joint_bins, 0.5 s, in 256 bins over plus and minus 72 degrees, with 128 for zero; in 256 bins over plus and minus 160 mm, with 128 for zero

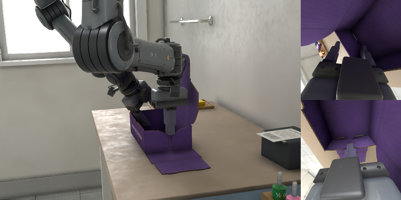R joints -12 7 -21 99 -23 -85 -23, 318 -120 870, 0 0 -100, 92 -40 0, 0. L joints 38 27 -105 90 17 -62 6, 414 72 865, 62 -1 -78, -78 -13 -62, 67. Torso joints 631. Base. Camera -390 -854 1182, 64 74 -21, 75 -66 -3

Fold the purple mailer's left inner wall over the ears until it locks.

128 128 128 128 128 128 128 0 131 126 120 126 137 129 126 179 128 128 128 128
